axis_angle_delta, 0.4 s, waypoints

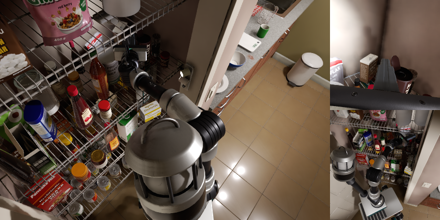R 625 303 594, 98 6 -17, 6 -100 0, 0. Camera -187 204 1248, 54 -7 -84, 0 -100 8

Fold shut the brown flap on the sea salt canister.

position: 5.5 0.9 -0.1; rotation: -0.05 -0.95 0.32 0.5
